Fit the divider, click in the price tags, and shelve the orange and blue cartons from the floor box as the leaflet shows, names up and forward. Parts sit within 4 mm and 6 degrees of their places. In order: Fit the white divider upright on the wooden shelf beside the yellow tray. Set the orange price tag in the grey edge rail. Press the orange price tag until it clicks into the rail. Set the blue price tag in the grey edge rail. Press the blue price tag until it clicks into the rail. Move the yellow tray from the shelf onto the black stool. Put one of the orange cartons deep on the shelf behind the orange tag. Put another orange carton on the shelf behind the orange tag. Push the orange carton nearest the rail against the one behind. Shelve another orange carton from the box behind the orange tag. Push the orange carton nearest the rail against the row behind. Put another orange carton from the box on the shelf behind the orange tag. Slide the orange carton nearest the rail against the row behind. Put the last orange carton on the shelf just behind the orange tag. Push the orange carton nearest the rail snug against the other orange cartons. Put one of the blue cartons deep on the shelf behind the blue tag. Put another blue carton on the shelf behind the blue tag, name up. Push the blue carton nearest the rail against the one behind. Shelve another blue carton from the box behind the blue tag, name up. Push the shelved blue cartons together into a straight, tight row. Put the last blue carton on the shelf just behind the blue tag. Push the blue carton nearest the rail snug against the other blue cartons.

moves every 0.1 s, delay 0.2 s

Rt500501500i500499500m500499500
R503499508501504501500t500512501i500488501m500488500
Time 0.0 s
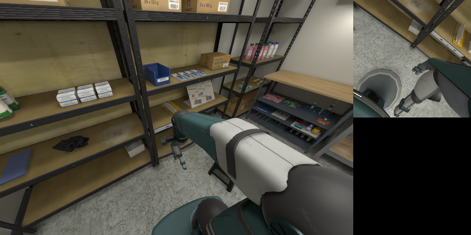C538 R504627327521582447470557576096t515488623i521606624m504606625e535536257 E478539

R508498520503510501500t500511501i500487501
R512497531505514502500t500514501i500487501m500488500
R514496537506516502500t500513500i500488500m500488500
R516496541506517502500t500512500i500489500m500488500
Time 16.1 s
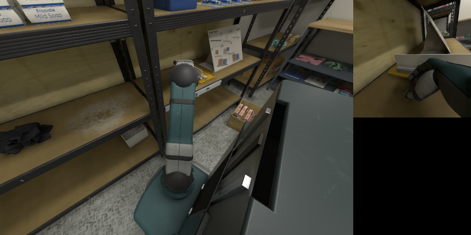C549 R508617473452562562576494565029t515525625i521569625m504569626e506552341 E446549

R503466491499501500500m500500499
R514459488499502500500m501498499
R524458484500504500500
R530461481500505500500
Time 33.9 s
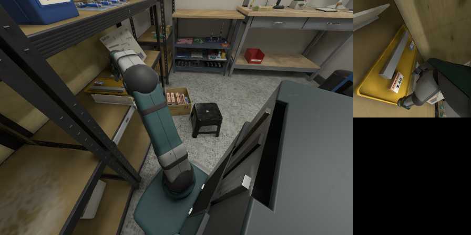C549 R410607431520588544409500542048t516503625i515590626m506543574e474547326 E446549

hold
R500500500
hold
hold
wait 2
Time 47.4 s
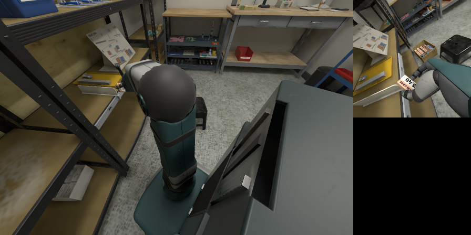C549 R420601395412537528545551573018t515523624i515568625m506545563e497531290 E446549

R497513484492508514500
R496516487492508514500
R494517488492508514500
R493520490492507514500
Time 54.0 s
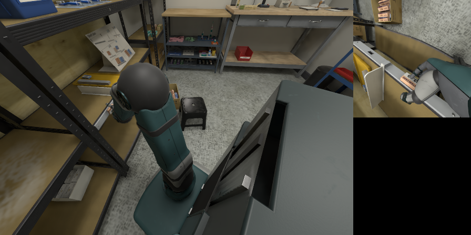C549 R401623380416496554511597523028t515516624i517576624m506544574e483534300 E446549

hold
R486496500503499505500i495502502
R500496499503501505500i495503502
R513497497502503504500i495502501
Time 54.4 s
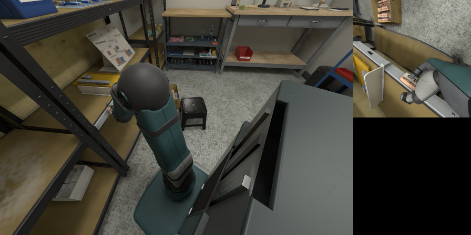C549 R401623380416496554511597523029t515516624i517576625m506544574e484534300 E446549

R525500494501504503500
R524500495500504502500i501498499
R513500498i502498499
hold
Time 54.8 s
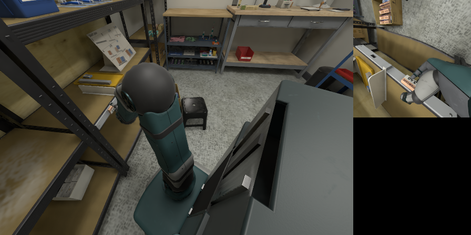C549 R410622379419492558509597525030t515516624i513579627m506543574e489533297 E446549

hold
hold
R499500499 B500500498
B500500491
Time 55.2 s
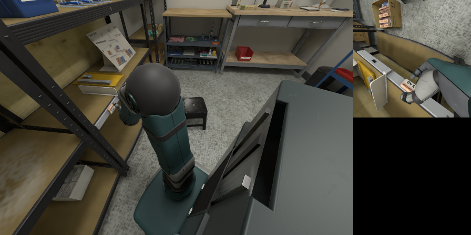C549 R411622379420492559508597524029t515516624i515577626m506544574e489533296 E446549

B500500481
B500500471
R500500501 B500500462
B500500453
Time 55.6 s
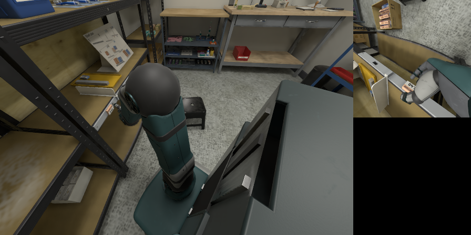C549 R411622379420492559508597524029t515516624i515577626m506544574e489533297 E446549

B500500445
R501500500 B500500439
B500500432
B500500427
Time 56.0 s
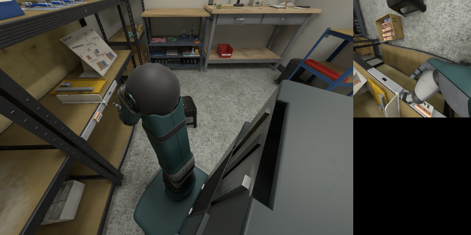C549 R411622379420492559508597524029t515516624i515577626m506544574e490533297 E446549

B500500423
B500500421
R500500501 B500500419
B500500418
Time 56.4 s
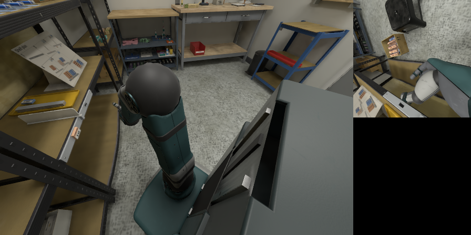C549 R411622379420492559508597524029t515516624i515577626m506544574e490533297 E446549

B500500418
R501500500 B500500421
B500500425
B500500429
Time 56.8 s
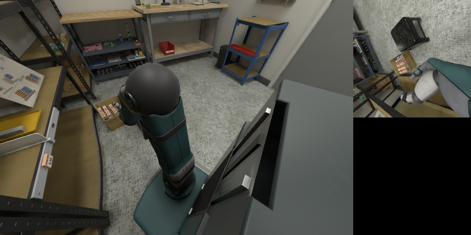C549 R411622379420492559508597524029t515516624i515577626m506544574e489533296 E446549

B500500434
R500500500 B500500441
B500500449
B500500457
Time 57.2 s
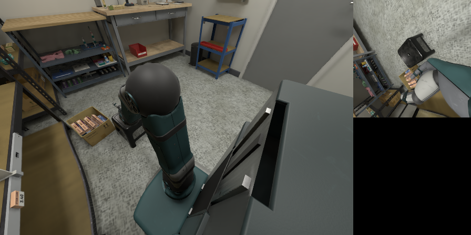C549 R411622379420492559508597524029t515516624i515577626m506544574e490533297 E446549

R500500500 B500500466
B500500475
B500500485
R499500499 B501500495
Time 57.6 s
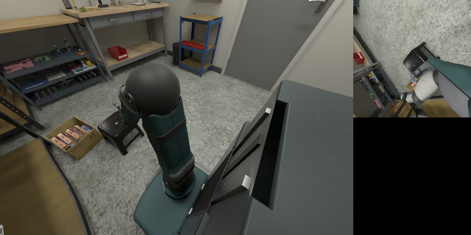C549 R411622379420492559508597524029t515516624i515577626m506544574e489533296 E446549

B506500505
B516500515
B527501526
B537501536
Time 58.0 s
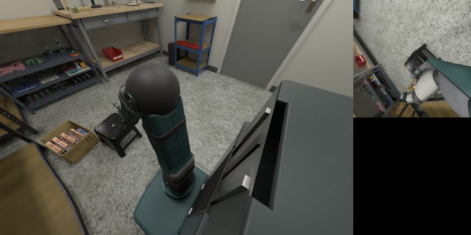C549 R411622379419492559508597524029t515516624i515577626m506544574e489533297 E446549

R499500500 B545502543
R499500500 B553502549
B559503555
B564504560
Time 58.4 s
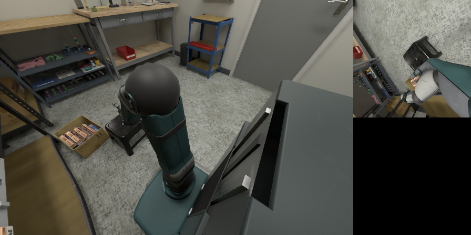C549 R411622379419492559508597524029t515516624i515577626m506544574e489533296 E446549

B567504563
B568504562
B568504563
B565504561
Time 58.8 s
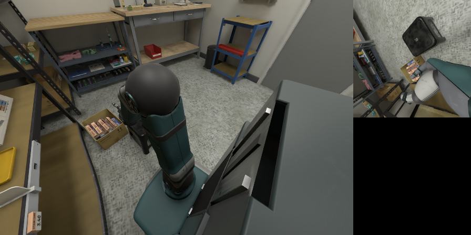C549 R411622379419492559508597524029t515516624i515577626m506544574e489533296 E446549

B562504557
R500499499501500500500 B556503551
B549502544
R500500499500500500500 B540502537
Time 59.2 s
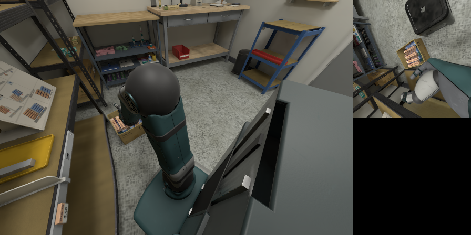C549 R411622379419492559508597524029t515516624i515577626m506544574e486533298 E446549

R500500500 B531502529
B520501518
R501499501 B510501507
hold
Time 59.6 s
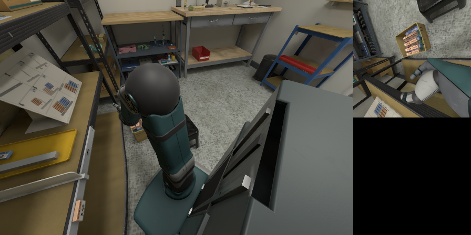C549 R411622379419492559508597525029t515516624i515577626m506544574e489533297 E446549

R501500500
hold
hold
B500500500
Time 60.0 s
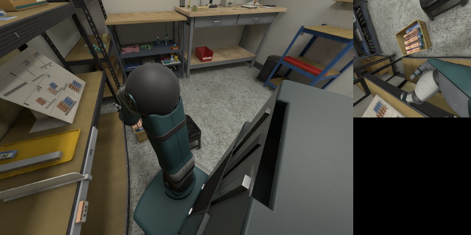C549 R411622379419492559508597525029t515516624i515577626m506544574e489533296 E446549

E511500
E536500
E570500
E603500
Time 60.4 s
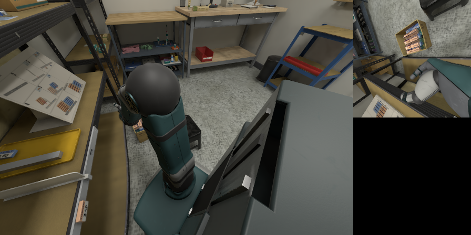C549 R414622381421492560509597524029t515516624i515577626m506544574e490533297 E447549

E626500
E637500
E632500
E612500
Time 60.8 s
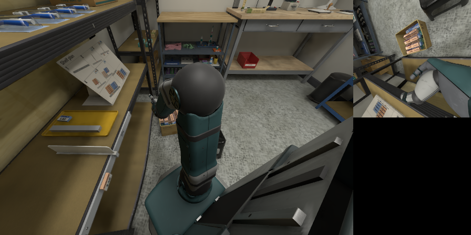C549 R485622403453492588518597519029t515516624i515577626m506544574e518533294 E472549

E579500
hold
hold
hold
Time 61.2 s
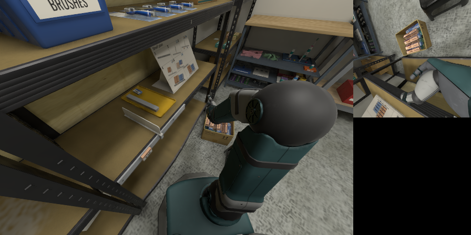C549 R562622392497492600525597509029t515516624i515577626m506544574e544533280 E498549

hold
hold
hold
hold
R495496500498496495500t499490500i500510500
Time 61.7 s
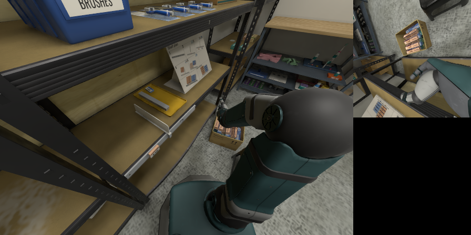C549 R568622389501492600525597508029t515516624i515577626m506544574e546533278 E501549

R489493500497492490500t499488500i500512500
R486490500497489487500t500490500
R485491501496488486500
R484490501496488486500
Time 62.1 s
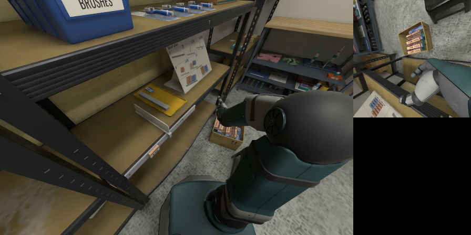C549 R563619389488497599538592507045t515506624i515589626m506544574e545532275 E501549

R484490501496488486500t500499500
R484489501496488486500
R484490501496488486500
R484490501497488486500
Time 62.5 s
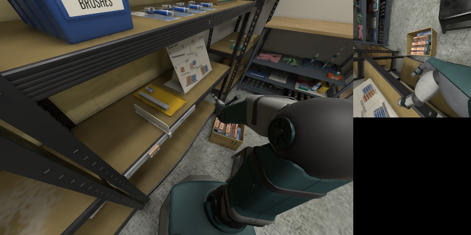C549 R557616389473506596553584510047t515504624i515589626m506544574e544531270 E501549

R484490501497488486500
R484490501497488487500
R484489501497488487500
R484489501497487486500
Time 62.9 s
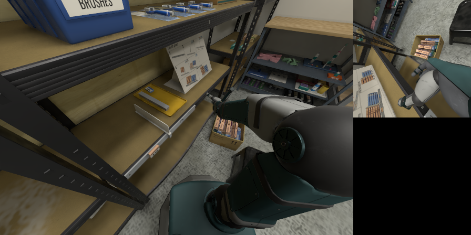C549 R550612390459518589567572517047t515504624i515589626m506544574e544531266 E501549

R483490502497487486500
R483490502498487487500
R483490501498487487500
R483489501498487487500
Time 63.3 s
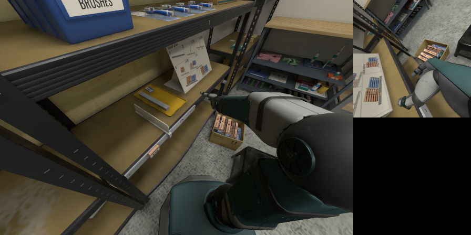C549 R542607390446532578577557529047t515504624i515589626m506544574e543531263 E501549

R484490502498487487500
R484490502498487487500
R483490502498487487500
R482490503499486487500
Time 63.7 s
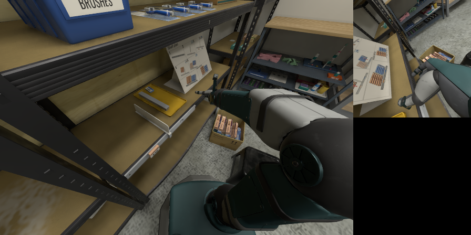C549 R536604390441544567580544541047t515504624i515589626m506544574e543531262 E501549

R482491503499486488500
R481492503499486488500
R481493504499486488500
R480495505499486488500
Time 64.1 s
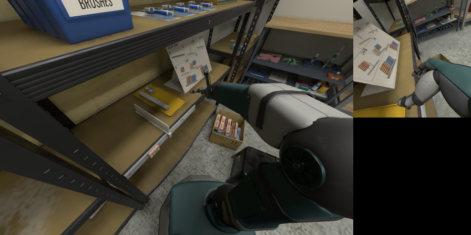C549 R528601391438557554577530557047t515504624i515589626m506544574e543531262 E501549

R480495506499486488500
R479496507499486488500
R478497507500485488500
R478498508500485488500
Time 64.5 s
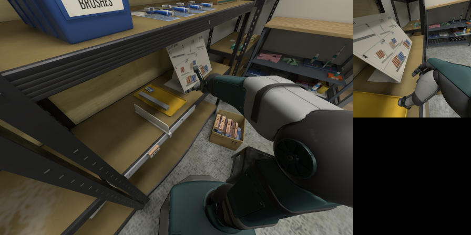C549 R520599393440569539567518572047t515504624i515589626m506544574e543531266 E501549

R478498509500486489500
R477500509500486489500
R476501509501485489500
R475502510501485489500
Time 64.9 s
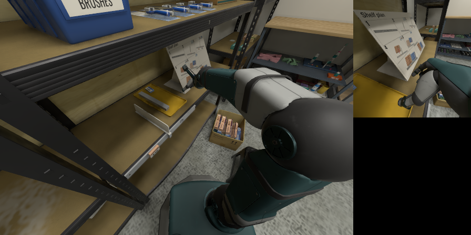C549 R510599396447581525550506586047t515504624i515589626m506544574e541532272 E501549

R475502511501485489500
R475502511501485489500
R475502510501485489500
R475502510501485490500
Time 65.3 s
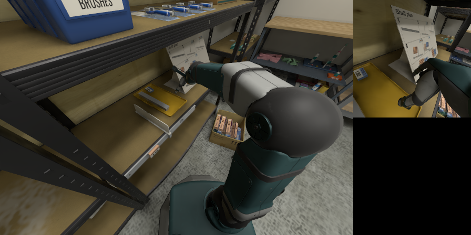C549 R502600400455588516532499595047t515504624i515589626m506544574e539533280 E501549

R475502511502485490500
R474503511502485490500
R474503510502485490500
R475503510502485489500
